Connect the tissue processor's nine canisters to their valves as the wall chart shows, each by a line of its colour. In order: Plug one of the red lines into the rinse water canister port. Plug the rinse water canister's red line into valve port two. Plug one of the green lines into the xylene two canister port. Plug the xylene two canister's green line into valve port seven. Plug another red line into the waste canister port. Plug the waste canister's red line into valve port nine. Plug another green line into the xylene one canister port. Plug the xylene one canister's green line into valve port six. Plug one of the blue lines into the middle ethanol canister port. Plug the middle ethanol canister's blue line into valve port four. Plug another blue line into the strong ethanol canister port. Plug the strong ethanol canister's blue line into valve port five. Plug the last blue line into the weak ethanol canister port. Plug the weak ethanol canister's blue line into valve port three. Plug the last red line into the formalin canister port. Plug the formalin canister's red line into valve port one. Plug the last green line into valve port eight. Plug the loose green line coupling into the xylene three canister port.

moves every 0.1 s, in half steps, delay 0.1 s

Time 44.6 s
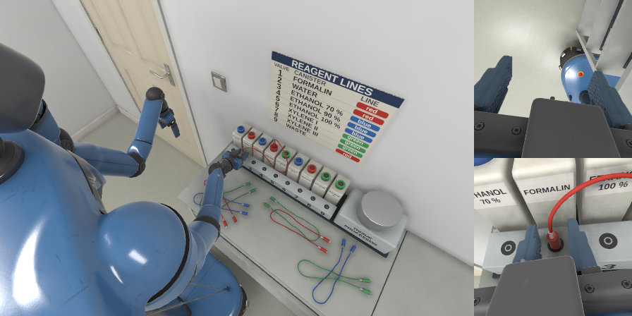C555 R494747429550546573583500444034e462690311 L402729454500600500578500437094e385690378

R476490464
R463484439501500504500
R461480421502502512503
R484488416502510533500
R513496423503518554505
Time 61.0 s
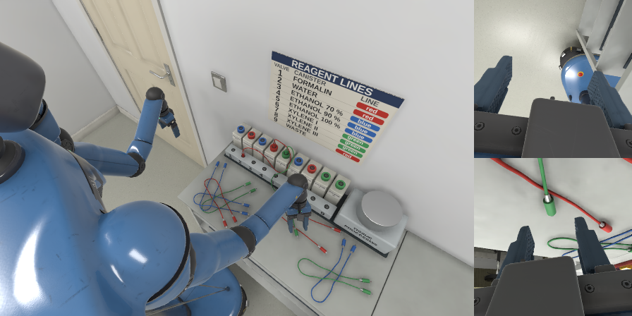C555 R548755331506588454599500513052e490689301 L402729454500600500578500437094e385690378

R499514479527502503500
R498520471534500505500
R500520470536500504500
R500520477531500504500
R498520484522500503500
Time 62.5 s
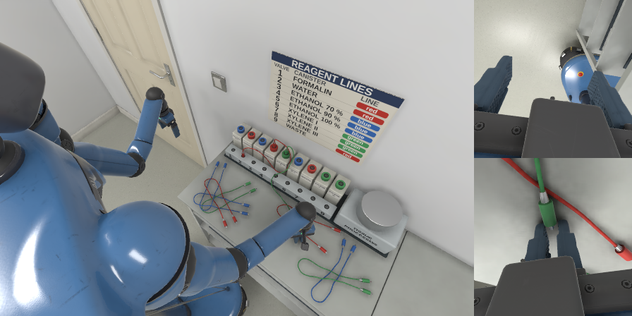C555 R549766324501599486599500512010e483696286 L402729453500600500578500437094e385690378

hold
hold
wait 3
R487496498500510500500
R471494498500520500500
R464494496500524500500
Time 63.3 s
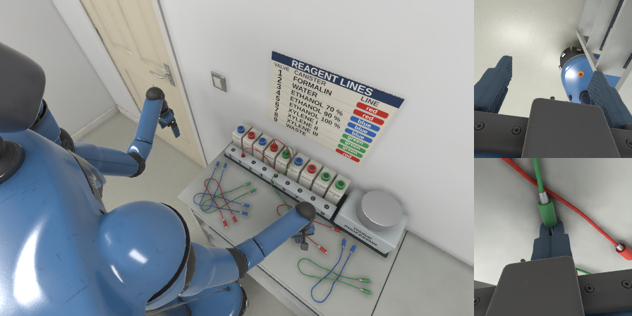C555 R547765324501599486600500507004e481696285 L402729453500600500578500437094e385690378

R462498495500526500500
R467502497500524500500
R473506497500518500515
R487504498500510500500
hold
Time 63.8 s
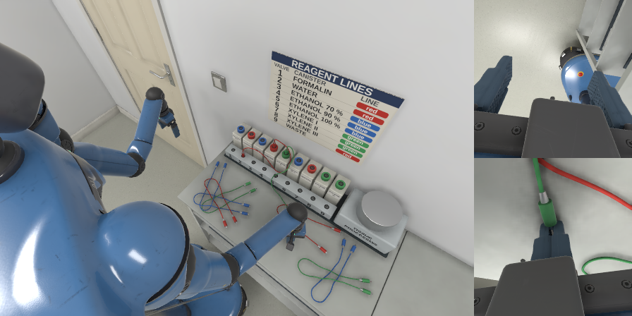C555 R539766323498599486599500487004e476698283 L402729453500600500578500437094e385690378

hold
hold
hold
R500496500500500500510
R499478503496500501500
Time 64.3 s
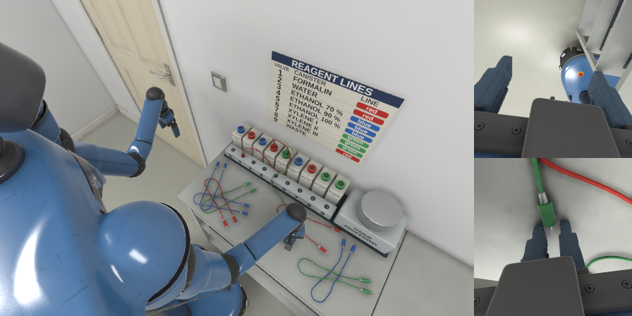C555 R539766323498599486599500486026e477698283 L402729453500600500578500437094e385690378

R501462508490500502516
R503460520472500504500
R503464533456500507510
R506470534458500507500
R505480526468500505500
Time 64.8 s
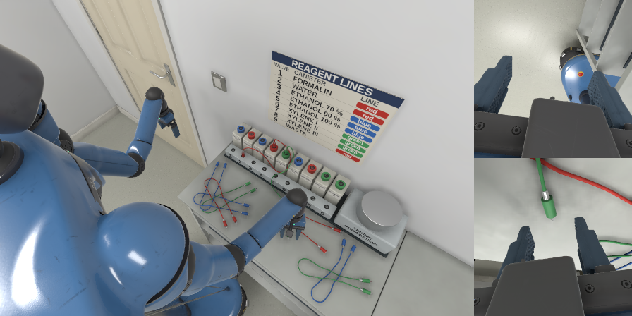C555 R539756328495593464599500486053e486692296 L401729453500600500578500437094e385690378

R500490513484500502500
R499494503
R499498496500500500500
hold
hold
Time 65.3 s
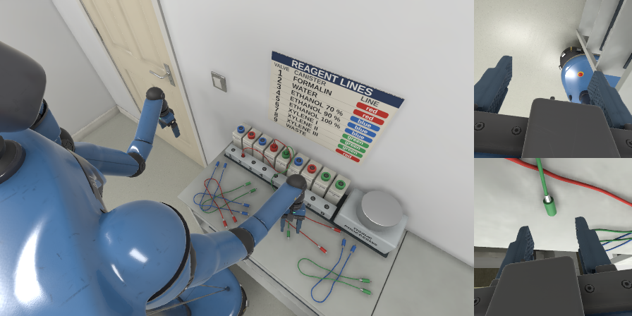C555 R540755330494588453599500486053e489690300 L402729453500600500578500437094e385690378

hold
hold
R500516500500498500481
R499532498
R499536498500498500500
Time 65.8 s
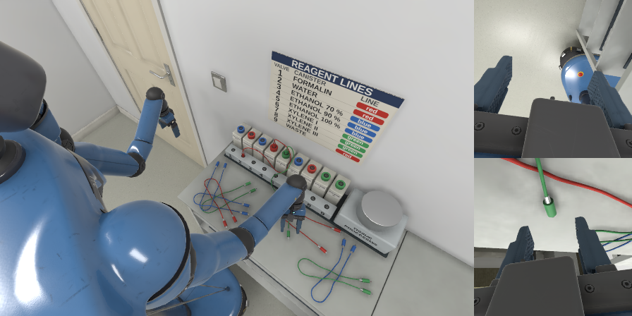C555 R540757330494588453599500487053e490690301 L402729454500600500578500437094e385690378

R500532500
R498528501
R498522501
R500512500
hold
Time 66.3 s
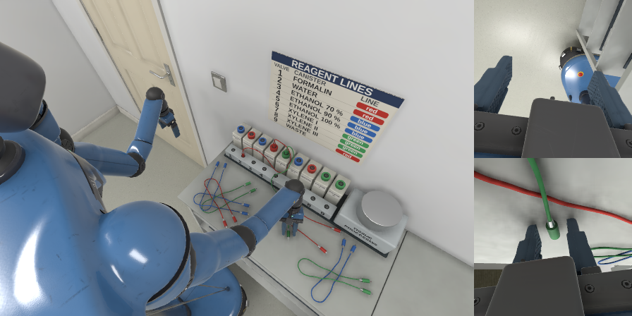C555 R540765330494588453599500487034e491689302 L402729454500600500578500437094e385690378

R500502500502500499466
hold
hold
hold
R500502500500500500500
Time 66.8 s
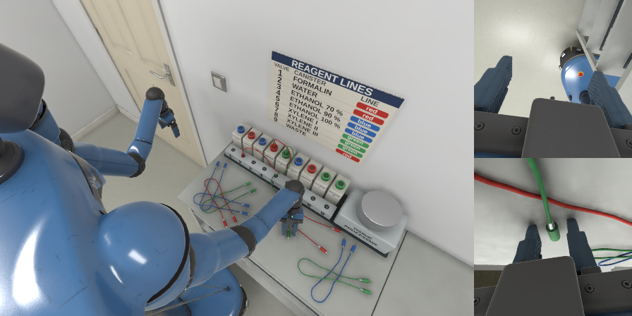C555 R540765330494588454599500487030e490689302 L402729453500600500578500437094e385690378

hold
hold
hold
hold
hold
R502484499504500499500
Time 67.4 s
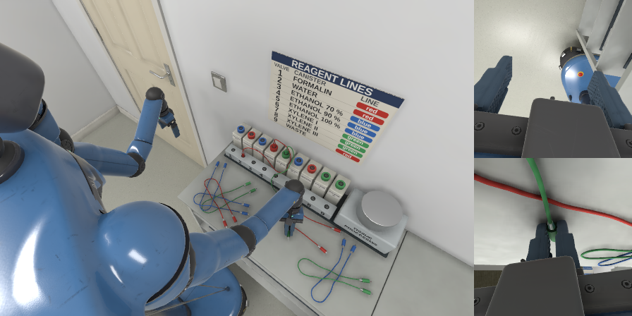C555 R540765330494588454599500488012e491689302 L401729453500600500578500437094e385690378

R502460499509502495500
R503434501518504491500
R504416505527504486500
R509408512542508481500
R512408517555510476500
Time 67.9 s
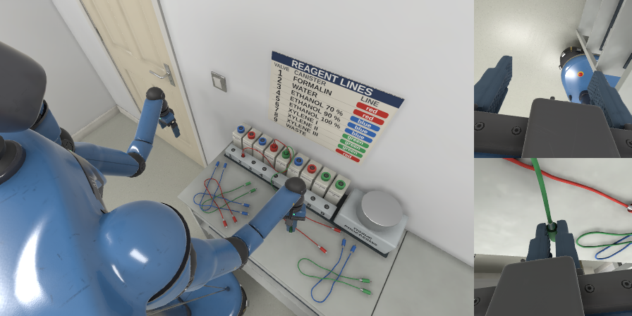C555 R541749332501595470599494484012e484694294 L402729453500600500578500437094e385690378

R516410522561512474500
R518414525565512474500
R518426532568512475500
R518440538570512477500
R517468551571512479500
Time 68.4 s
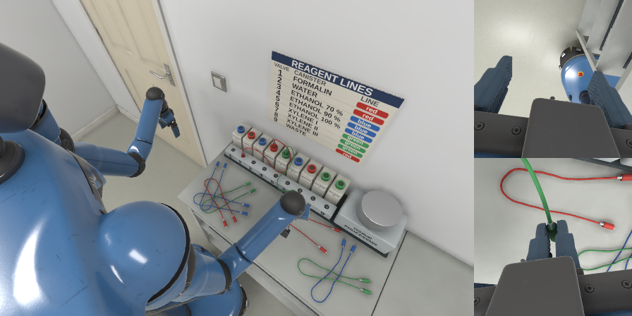C555 R546726340526591533592486464012e469699277 L402729453500600500578500437094e385690378

R515498565570510481500
R515528577568508482500
R515552582562506484500
R517556577549506489500
R521548569534504494500
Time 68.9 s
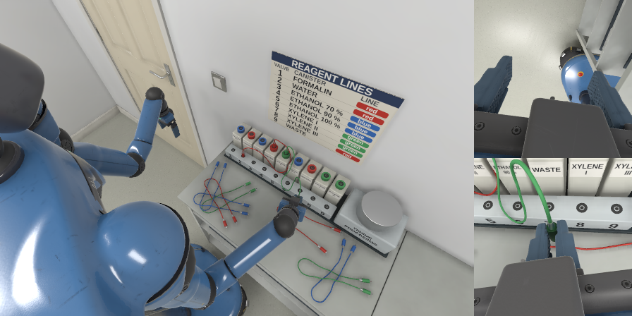C555 R550733360541554573588497453012e461700271 L401729453500600500578500437094e385690378

R526536565518502498500
R529530562508502497500
R525522552
R521514539
R512506521
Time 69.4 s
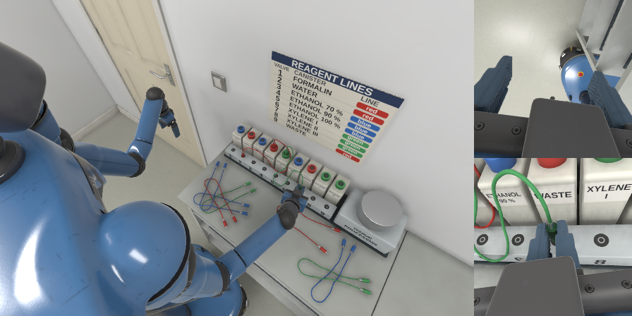C555 R557741375543547577587500451012e471699279 L402729454500600500578500437094e385690378

R503502508
hold
hold
hold
hold
hold
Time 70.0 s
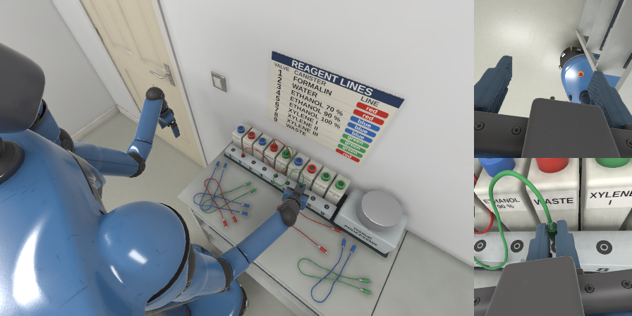C555 R557741376543547577587500451012e472699280 L402729453500600500578500437094e385690378

R499502498
hold
hold
hold
R499508498
R499520498
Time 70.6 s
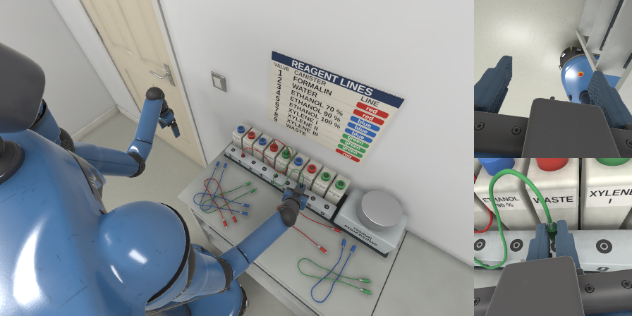C555 R557742375543547577587500451012e472699280 L402729453500600500578500437094e385690378

R499522498
R500518500
R500516500
R500516500
R499522498497500503500
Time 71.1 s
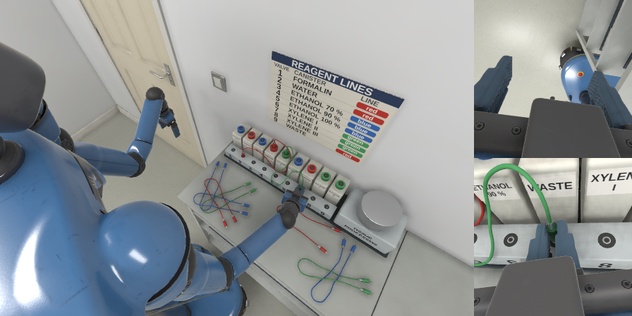C555 R557747375543547577587500451012e473698281 L402729453500600500578500437094e385690378

R499530498495500504500
R499544498493500505500
R499556498491500505500
R499558498489498506500
R499550498
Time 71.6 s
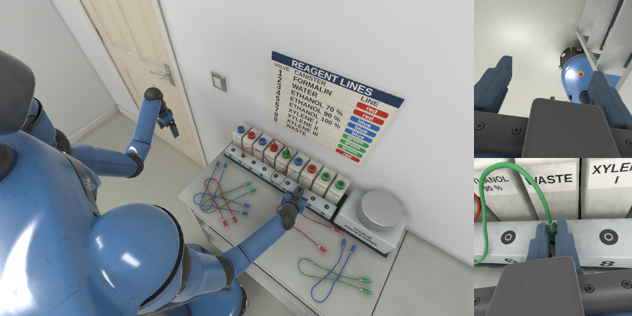C555 R557749376543546578587499451012e474698282 L400728453500600500578500437094e385690378

R499532498491500505500
R499516498495500504500
R499504498499500503500
R499494498500500500500
R499492498
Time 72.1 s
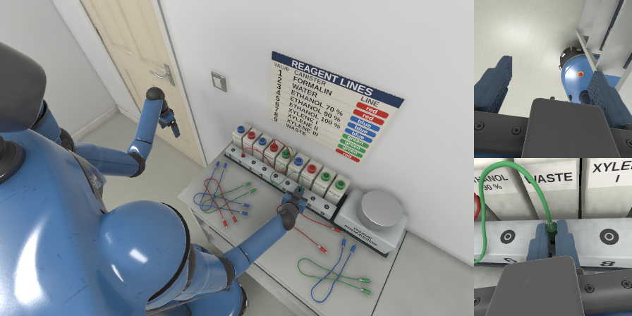C555 R557749376543546578587500452012e473699281 L402729454500600500578500437094e385690378

hold
hold
R499492498502500499500
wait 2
R499492498502500499522
hold
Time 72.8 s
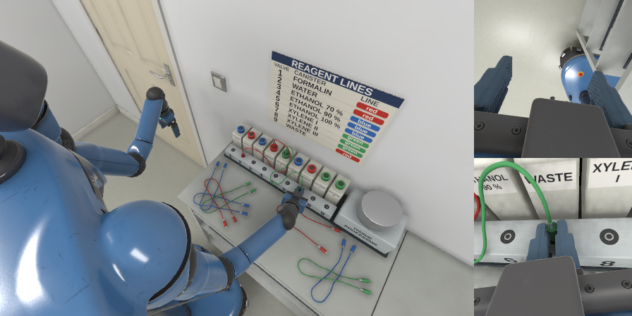C555 R557749376543547577588500452012e473698281 L402729454500600500578500437094e385690378

hold
hold
hold
hold
R499502496
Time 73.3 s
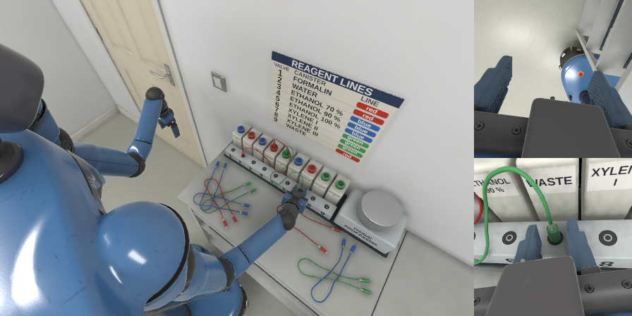C555 R557748375543546578588500452034e473698281 L402729453500600500578500437094e385690378

R489496483
R479490461
R468484435495498498500
R464480417487496494504
R484486416465490487500
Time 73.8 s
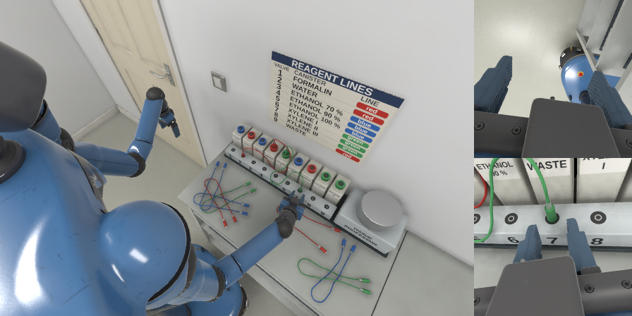C555 R551745362543549576588496453034e462700272 L402729453500600500578500437094e385690378

R511496424444484480506
R529504434434480477500
R536506442431478480503
R538506446430474483500
R538506446429472485503
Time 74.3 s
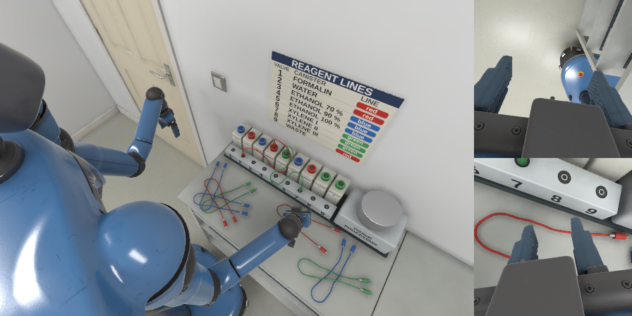C555 R556745346542575550591463480043e463700272 L402729454500600500578500437094e385690378

R538504446430470489500
R536504447432466495503
R536504447432466499500
R537504448432466501503
R537504448432464506500
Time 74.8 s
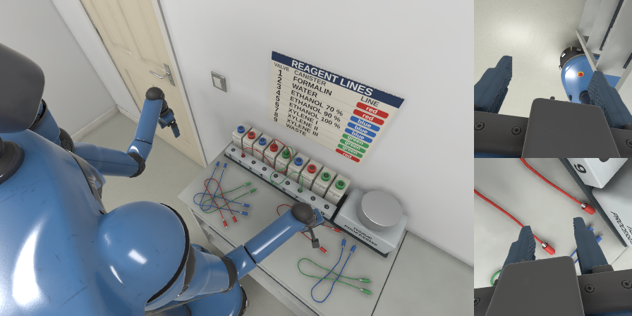C555 R566746331539592508586461534052e476698281 L402729453500600500578500437094e385690378

R533506445433466509500
R526516444443470512500
R518528444455476512500
R508532452471484508500
R502528465484492504500
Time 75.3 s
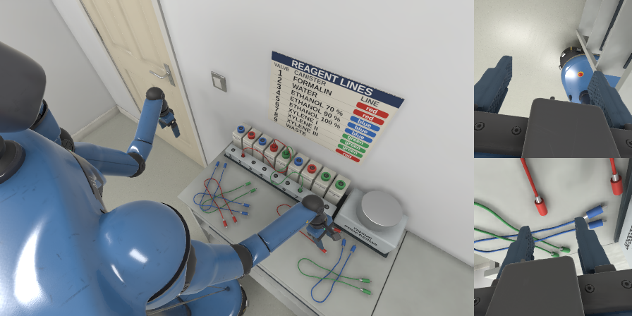C555 R573752315533589469572498570052e488694289 L402729454500600500578500437094e385690378

R499516481
R498506494498498501500
hold
hold
hold
hold
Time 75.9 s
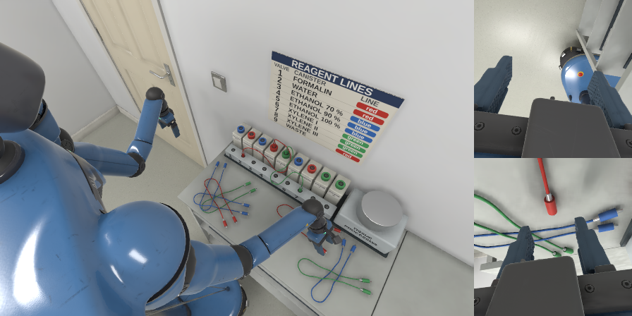C555 R573755313533588467570500571052e487694288 L402729453500600500578500437094e385690378

R500516500500502500482
R498532501
R499536503
R501532502
R500526500
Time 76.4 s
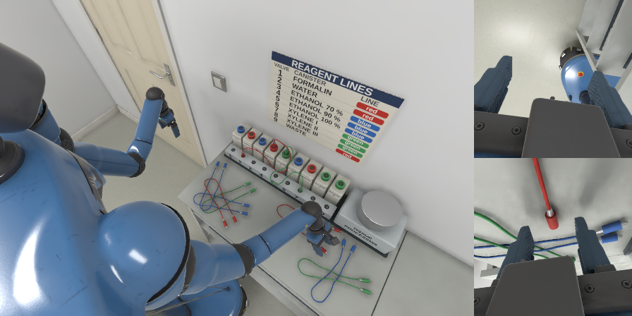C555 R573761313533588466571501570047e488694289 L402729453500600500578500437094e385690378

R497522499
R497514499
R500504500
hold
R500504500500502500467
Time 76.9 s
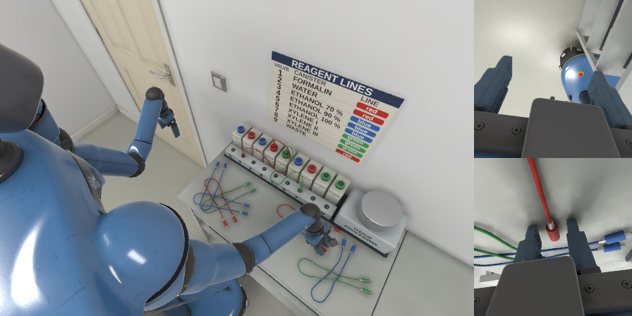C555 R573765313533588467571500570034e489693290 L401729453500600500578500437094e385690378

hold
hold
hold
R499504498
hold
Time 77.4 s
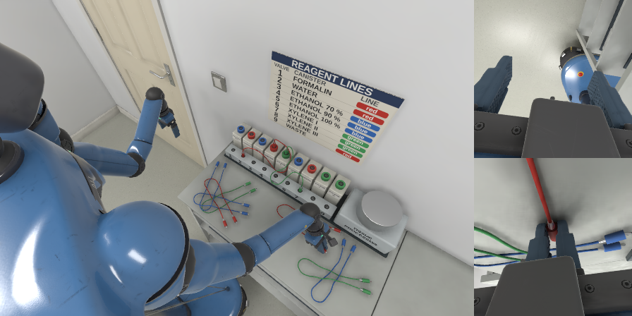C555 R573765313533588466572500570012e489693290 L401729453500600500578500437094e385690378

hold
hold
R500482500507500502500
R499458503517502505500
R497430510533506509500
R492412518548510515500
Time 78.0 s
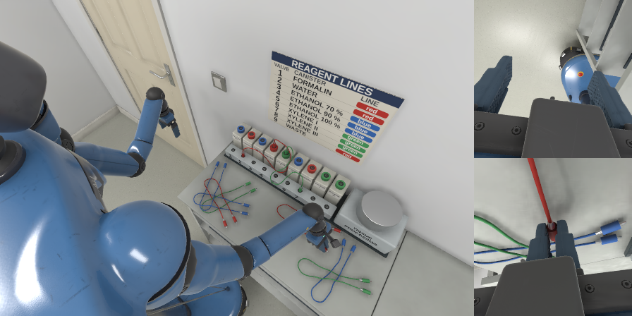C555 R573759314530592474573495569012e488694288 L402729454500600500578500437094e385690378

R488412526560512519500
R486418533568512522500
R486418537572514527500
R488412536572514529500
R489400534569512530500
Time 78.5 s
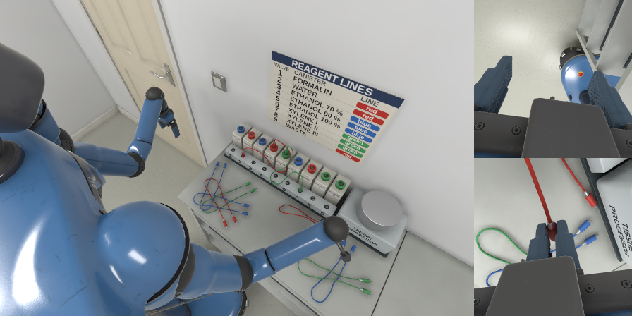C555 R569735322511595529583475549012e488695281 L402729453500600500578500437094e385690378

R489388529562510531500
R493382522555508529500
R493380515548506527500
R495378510542504523500
R496378508537504521500
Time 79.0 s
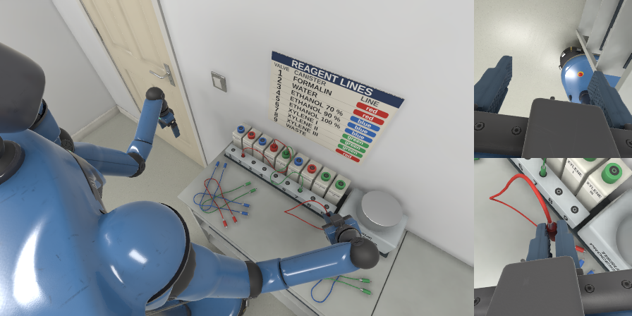C555 R567704328494569573593477529012e496693276 L402729453500600500578500437094e385690378

R498380507533502520500
R498380507531502521500
R498380505531502521500
R498380505532502518500
R498380505532500518500
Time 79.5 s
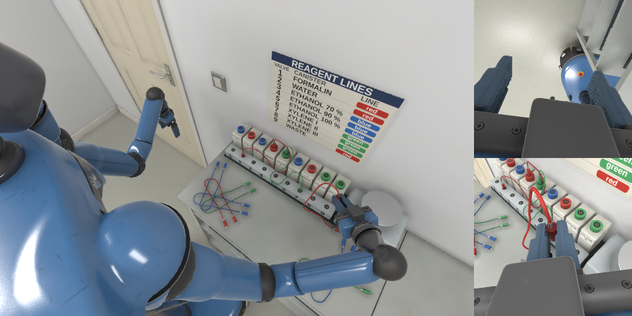C555 R566668330486539591597488520012e507687273 L402729453500600500578500437094e385690378

R498382505531500521500
R495392504528500519500
R490408502525500516500
R482434498519500510500
R473462497511498507500
